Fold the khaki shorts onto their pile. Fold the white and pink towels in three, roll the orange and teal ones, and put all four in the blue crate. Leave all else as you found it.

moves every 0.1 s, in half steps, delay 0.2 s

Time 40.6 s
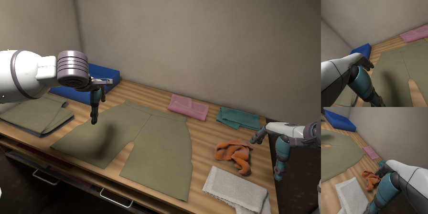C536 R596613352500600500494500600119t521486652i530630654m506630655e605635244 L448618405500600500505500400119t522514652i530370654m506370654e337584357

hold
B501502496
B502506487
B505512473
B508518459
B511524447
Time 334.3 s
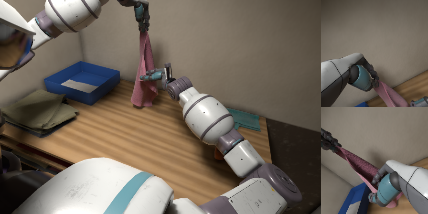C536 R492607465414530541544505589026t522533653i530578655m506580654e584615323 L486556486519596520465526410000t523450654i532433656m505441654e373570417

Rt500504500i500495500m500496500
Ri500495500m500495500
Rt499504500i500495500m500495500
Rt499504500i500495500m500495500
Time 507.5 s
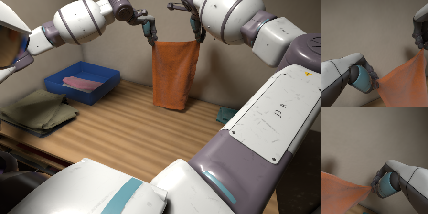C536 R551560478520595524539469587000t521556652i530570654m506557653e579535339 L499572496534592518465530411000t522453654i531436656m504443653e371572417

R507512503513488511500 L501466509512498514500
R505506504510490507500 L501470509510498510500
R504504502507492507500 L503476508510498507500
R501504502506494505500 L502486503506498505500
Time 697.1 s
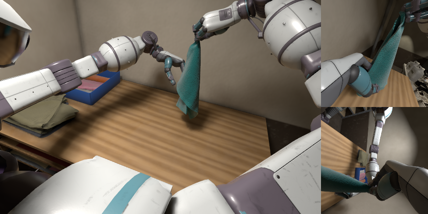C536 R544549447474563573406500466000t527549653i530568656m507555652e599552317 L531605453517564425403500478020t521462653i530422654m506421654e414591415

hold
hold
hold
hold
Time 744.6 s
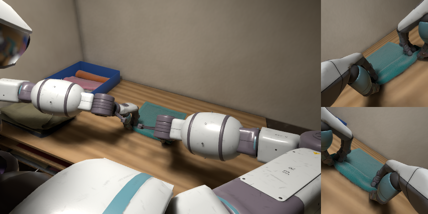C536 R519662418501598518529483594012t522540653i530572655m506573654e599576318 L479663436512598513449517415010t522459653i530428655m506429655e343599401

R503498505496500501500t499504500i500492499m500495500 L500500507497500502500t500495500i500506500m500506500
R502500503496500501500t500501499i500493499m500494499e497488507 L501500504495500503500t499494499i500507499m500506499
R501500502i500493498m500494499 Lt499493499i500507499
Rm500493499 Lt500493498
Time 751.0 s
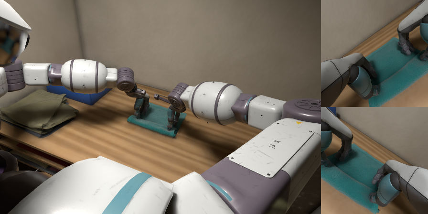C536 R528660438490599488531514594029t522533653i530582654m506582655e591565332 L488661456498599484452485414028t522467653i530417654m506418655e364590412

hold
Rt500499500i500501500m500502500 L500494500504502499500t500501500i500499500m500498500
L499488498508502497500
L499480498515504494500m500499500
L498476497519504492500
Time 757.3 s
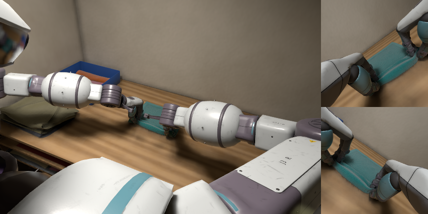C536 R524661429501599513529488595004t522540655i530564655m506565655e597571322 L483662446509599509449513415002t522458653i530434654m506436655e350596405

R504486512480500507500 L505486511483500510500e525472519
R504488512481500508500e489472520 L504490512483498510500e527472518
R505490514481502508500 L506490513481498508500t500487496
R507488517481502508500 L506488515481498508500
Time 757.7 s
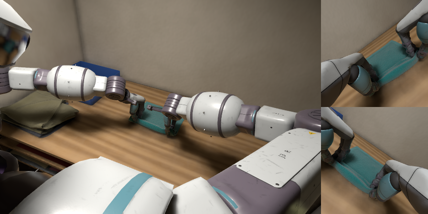C536 R525659430496600500529501596004t522540655i530564655m506565655e596567325 L484660448503600498449500414002t522458653i530434654m506436655e353592408

R508492514481504508500 L506492515480496509500
R509494516483504510500 L509494516481496508500
R507494517483504510500 L507496517480496507500
R507500517483504510500 L507500517480496507500
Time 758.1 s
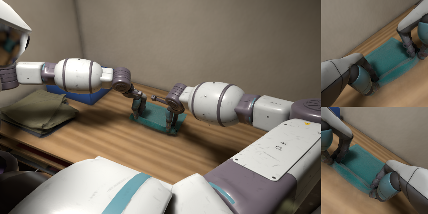C536 R526657432490599487531515594004t522540655i530564655m506564655e593563329 L485658450497599484451485414002t522458653i530434654m506436655e359588411

R507502517483504510500 L507500517481496508500
R509504516481504508500 L507502517483496507500
R509504516481504508500e483500524 L507504517483496507500
R507504517483504510500 L507506517481496508500
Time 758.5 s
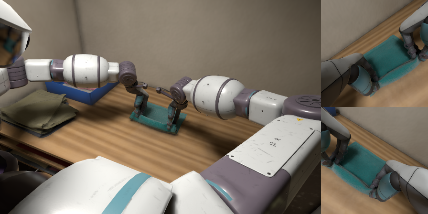C536 R527657435482595475532530590004t522540655i530564655m506564654e591563332 L486657453493595470455470416002t522458653i530434654m506437654e366587413

R509506516483504510500 L507508517480496507500
R509508516484504509500 L507508517482496506500e538496505
R508510514484504509500 L505510514483496507500
R506510513486504508500 L504510512485496506500
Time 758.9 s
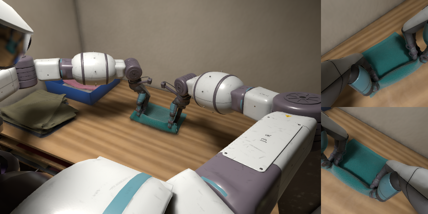C536 R528657438475590463532543584003t521540655i530564655m506564654e587564337 L488658456490590457459457420002t522458653i530434654m506437654e374588415

R504514509487504506500 L504512509486496505500
R505508507491502504500 L502510506491498504500
R502502503 L501502504
hold
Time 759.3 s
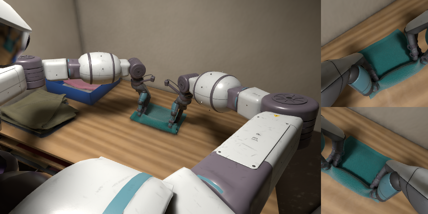C536 R529659440470585456532552579003t521540655i530564655m506564654e583568341 L488660458488584448463447424001t522458653i530434654m506437654e381588416

hold
hold
hold
hold
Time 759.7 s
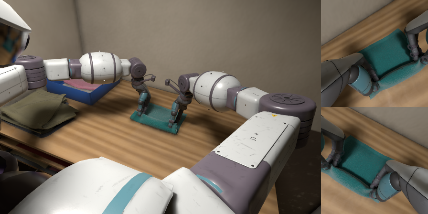C536 R529660440469584455531554578003t521540655i530564655m506564654e582568342 L489660458487583447463446424001t522458653i530434654m506437654e383588416

R497498492502500499500t501517495i499492497m500498499 L499500496502500499500t500490497i500505498m500501499
R492494486503500498500t500507497i500504500m500507500 L497496492504500499500t500498499i500495500m500492500
R496494491505498497500t500496498i500515500m500514500 L498496497506502498500t499507500i500486501m500486500
R501498502508498497500t500493499i500518500m500514500 L501498504508502497500t499510500i500484500m500486499
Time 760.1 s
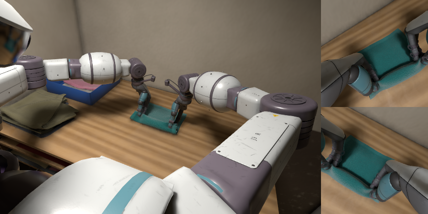C536 R529660440470584455532553579004t521540655i530564655m506565654e583568342 L489661458487584447463447424002t522458653i530434654m506436654e382588416

R504502509509498496500t500491499i500518499m500515500 L504502509509502496500t499511500i500485500m500486500
R504504512511498495500i500510499m500508500 L506504513511502495500t500505500i500494500m500492500
R505500511514496492500t500498500i500502499m500503500 L507502510515504494500
R504498509517494490500e509484491 L506500508520504493500
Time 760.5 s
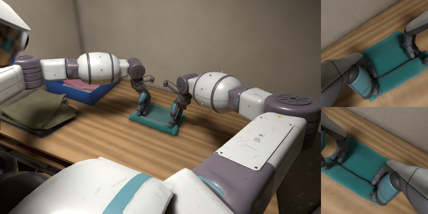C536 R529659440473587460532548582028t521534653i530583655m506582654e584567340 L489660459488587453461452421028t521467653i530417654m506419654e380588416

R503498508519496489500i500498500 L505496507521504492500
R501498509517496490500 L504498509520504493500
R503500510516496491500 L504500512517504493500e484494499
R506500513514498492500 L505502511514504495500
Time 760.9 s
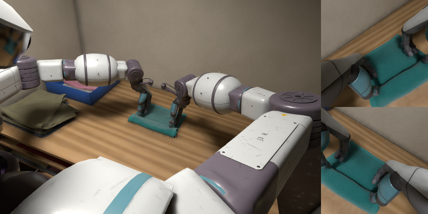C536 R530660443480593470532535588030t521533653i530583654m506583654e586565339 L490660461492594466457465417030t521467653i530417655m506417654e377589415

R505502511511498495500 L505500511511502495500
R504502509509498496500 L506502508509502496500
R503502508508498497500 L503500508508502497500
R505500507 L502500506506500498500
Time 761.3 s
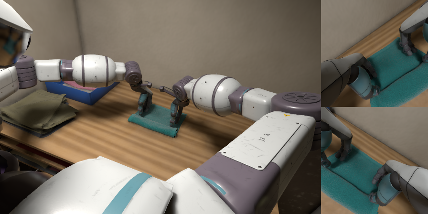C536 R531660445485597479532525592030t521533653i530583654m506583654e587564337 L491661464494597475454475415030t521467653i530417655m506417654e374588415

R502502503502500499500 L501502504
hold
R500500500
hold
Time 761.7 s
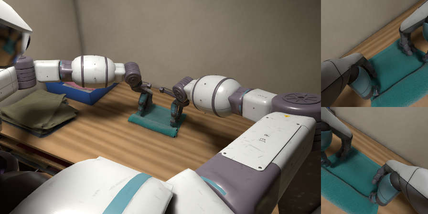C536 R532660447487597481531522592030t521533653i530583654m506583654e587565337 L492661465495597478453478414030t521467653i530417655m506417654e373588415

hold
hold
Ri500501500m500501500 L500494500503502498500t500501500i500499500m500499500
L499488498509502496500
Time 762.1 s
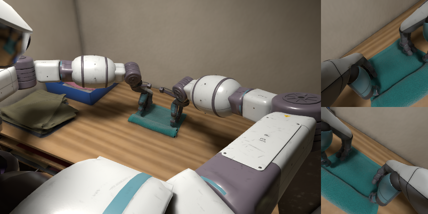C536 R532660447487597481531522592030t521533653i530583654m506583654e587564337 L492661465495597478453479414030t521467653i530417655m506417654e374588415

L498478497515504494500
R500498500502500499500 L498474494521504492500
R499494498503500498500 L497478492521504492500
R499490498508498497500 L494486487519502492500
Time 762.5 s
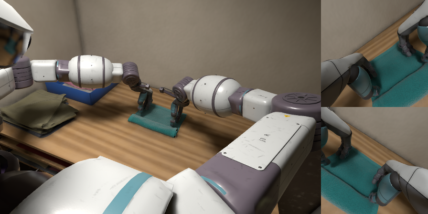C536 R532660447487597482531522592031t521533653i530584654m506584654e587565337 L492658465498599486451487414031t521468653i530416655m506416654e371588414

R499482498516496491500 L489492478516502491500
R498476497522496489500e515484480 L485494469514502492500
R494478492520496491500 L484496460511500492500
R495486486519498492500 L482498457510500493500e461504486
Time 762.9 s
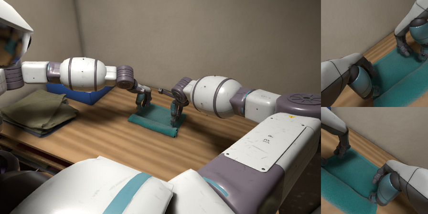C536 R532657447491599490531513594031t521533653i530584654m506584654e588564335 L491655462504600500449502414031t521468653i530416655m506416654e363589412

R489494478515498494500 L480502458509500496500
R486494470514498495500 L483502463509500496500
R483496463512500496500 L484506467508500494500
R480500458512500496500e517506476 L486508466508500494500
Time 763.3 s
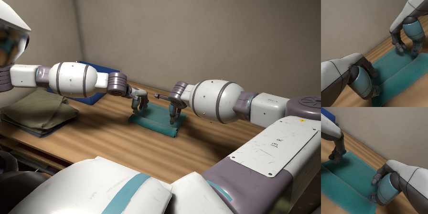C536 R531654444497600503529498596031t521533653i530584654m506584654e592562331 L487654454508599508449511415031t521468653i530416655m506416654e355590409

R481500459511500495500 L484508467509500496500
R483500463511500495500 L484512467509500496500
R485506464509500496500 L488510476507500495500
R486508466510500497500 L494508485e488502494
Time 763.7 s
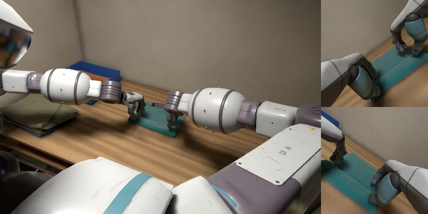C536 R528653437500599511529490595031t521533653i530584654m506584654e595564326 L484655448512598514450518415031t521468653i530416655m506416654e349594406

R487510468509500499500 L498504494
R488512469508500497500
R490512475506500498500
R491508484
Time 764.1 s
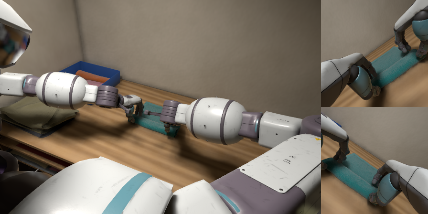C536 R524655429502598519529481594031t521533653i530584654m506584654e598568321 L483657445514598517450521416031t521468653i530416655m506416654e346595404

R497504495502500499500e500498500
hold
hold
hold
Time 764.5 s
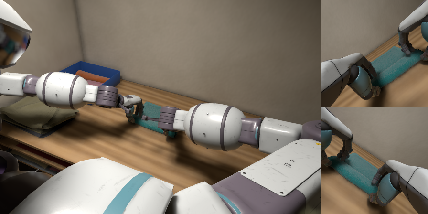C536 R523656426503598522529478593031t521533653i530584654m506584654e598570320 L483657445514598516450521416031t521468653i530416655m506416654e346595404

R500504500 L500504500
R500508500 L500508500
R499514498 L499514498
R499516498 L499518498
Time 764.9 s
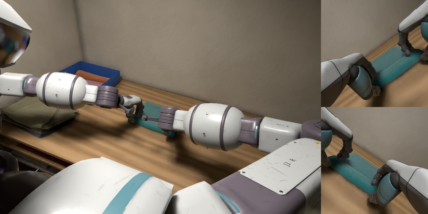C536 R523657427503598522529478593031t521533653i530584654m506584654e598570320 L483657445514598516450521416031t521468653i530416655m506416654e346595404

R499518498 L499520498
R499520498 L500520497
R500516497 L499516498
R502510499 L500512500
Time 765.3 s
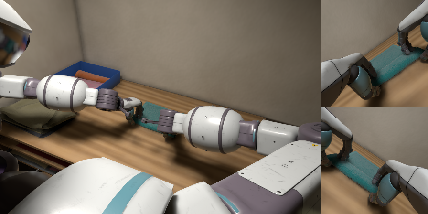C536 R523659426503598522528478593031t521533653i530584654m506584654e598572320 L482661444514598516450521416031t521468653i530416655m506416654e346597404

hold
R500504500
hold
Lm500501501
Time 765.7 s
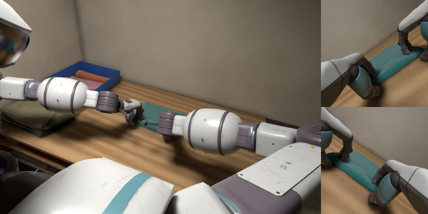C536 R523662426503598522528478593031t521533653i530584654m506584654e598574320 L483663444514598517450521416031t521468653i530416655m506416654e347598403

Li500501500
R500502500 L500504500
R500504500 L500506500
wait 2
Ri499499501 Lm500500499
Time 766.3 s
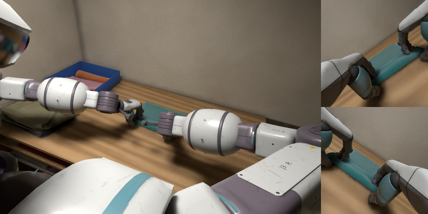C536 R523662426503598522528478593031t521533653i530584654m506584654e598574320 L483663444514598517450521416031t521468653i530416655m506416655e347599403

hold
R501502502t500502500i500499500m500499500 Lt500499500i500502499m500503499
Rt500506500i500496499m500495500 Lt500495500i500506500m500505500
R502502503i500493499 L500502503i500505500m500504500
R502500506t500505500i500495500m500495500e499492506 L502502506m500504500
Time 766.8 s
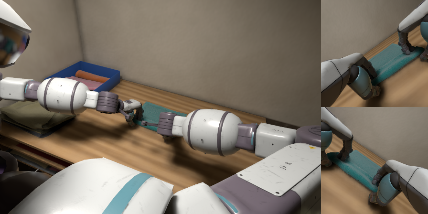C536 R523662426503598522528478593029t521533653i530583655m506583654e598575320 L483663444514598517450522416030t521468653i530417654m506417654e347599403

R502500506t500505500i500495500m500495500 L502502506t500496500i500506500m500505500
R502500506498500501500t500505500i500495500m500495500 L502500506
R505498507t500505500i500494500m500495500 L502498506t500496500i500506500m500504500
R505498507498500501500t500505500i500494500m500495500 L502500506498500501500t500496500i500507499m500505500
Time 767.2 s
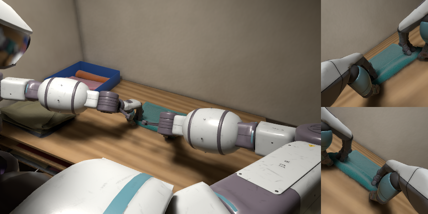C536 R523662427503598522528478593017t521540653i530577655m506578655e598574321 L483663445514598517450521416019t521462653i530423655m506422654e347599403

R503498508497500500500t500506500i500494500m500495500 L503500508t500496500i500507499
R503498508496500501500t500507500i500493500m500494500 L503498508497500502500t500496500i500506499m500505500
R505498507t500508499i500492499m500494499 L503498508t500496500i500505500m500505500e507486507
R503498505497500502500t500504499i500492499m500493499 L502498506497500502500t500496500i500505500m500505500
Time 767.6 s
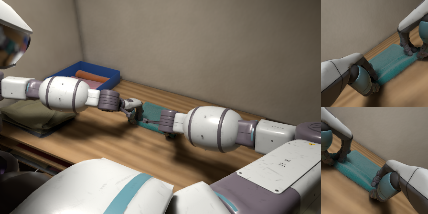C536 R524662428503598520528480594009t522543654i530572655m506573655e597573322 L483663446514598516450521416009t522458653i530429655m506427654e348598404

R503498505496500501500i500492498m500493499 L502500503495500503500t500495500i499505500m500505500
R502500503496500501500i500497499m500494500 L502500503495500503500t500494500i499506500m500505500
R502500503496500501500m500494499 L502498503497500502500t500493500i500507499m500506500
R501500502t499506498i500498499m500499499 Lt500497499m500506500
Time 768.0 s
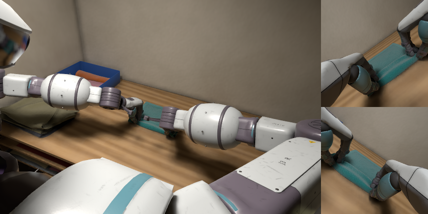C536 R524661429502598518529482594003t522544655i530567655m506568655e597571322 L484662447512598513450518415004t522456654i530433655m506431655e349596405

Rt500510497i500494498m501498498 L498500501498500501500i500504499m500507499
R500500500t500515496i499491497m501497498 Lt500488497i499508498m500504498
Rt500517495i499489497 L500502500t501483496i499510497m500504498
Rm500496498 Lt501479495i499512496m500504497
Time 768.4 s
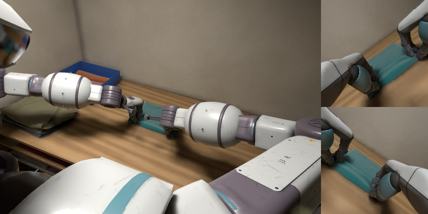C536 R524661429501599516529484595001t522545654i530566655m506565654e597571323 L484662447511599512450516415001t521458655i530436655m506436656e350595406

Lt501481494
Rm500496498
Lt501481494
hold
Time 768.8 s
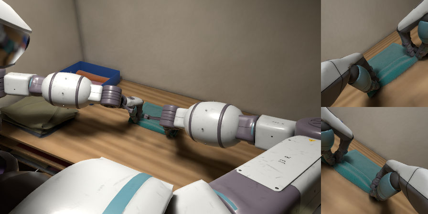C536 R524661429501599516529484595000t522545654i530565655m506564654e597571323 L484662447511599512450515415000t521456655i530437655m505437654e350595406

R501502502498500501500
R501500502 L500500503498500501500
R502496503494500502500 L501498504495500503500
R505494507490500503500 L503492508492500506500
R505490511485500503500 L505488511489500508500
